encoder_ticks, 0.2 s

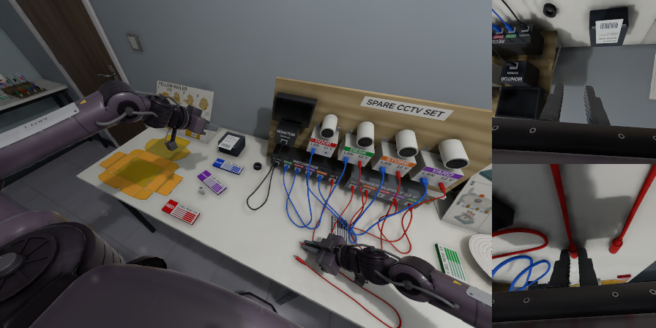R joints 72 60 -117 113 -14 1 55, 402 -86 19, 20 68 -71, -96 28 0, 10. L joints 84 94 -75 119 -46 -5 100, 551 360 314, 76 -20 -62, 26 97 0, 28. Torso joints 747. Base. Head 24 46. Camera 128 34 658, 63 28 -72, 41 -91 0
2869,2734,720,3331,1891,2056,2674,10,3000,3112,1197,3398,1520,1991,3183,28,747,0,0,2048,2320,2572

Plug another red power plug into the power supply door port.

2887,2758,732,3357,1873,2050,2688,0,3000,3113,1197,3399,1520,1990,3183,28,747,0,0,2048,2320,2572
